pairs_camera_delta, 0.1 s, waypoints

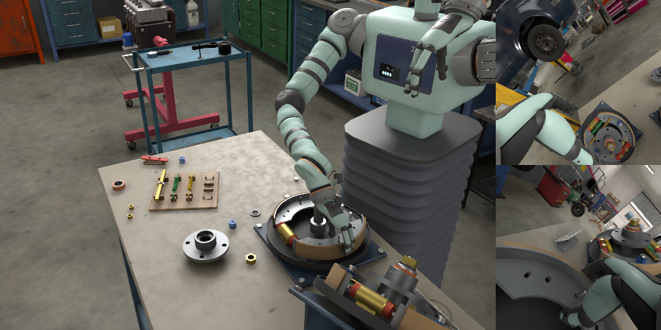R 227 195 1116, 8 89 44, 42 37 -83, 41, tips 12 14 104, 20 67 106, 5 67 105. L 311 -145 783, 3 86 51, 77 -35 53, 81, tips 13 10 103, 18 -89 104, 3 -90 105. Base. Camera 814, -3 -86 -51

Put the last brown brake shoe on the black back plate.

R: position x=+0 y=+0 z=+0 rotation rx=+0.1 ry=-0.3 rz=+0.5 grip=-15 thumb thumb_x=+1 thumb_y=+18 thumb_z=-4 index index_x=-1 index_y=-10 index_z=-2 middle middle_x=+0 middle_y=-9 middle_z=-2 | L: position x=+0 y=+0 z=+0 rotation rx=+0.1 ry=-0.2 rz=+0.1 | base forward=+0 left=+0 turn_left=+0.0
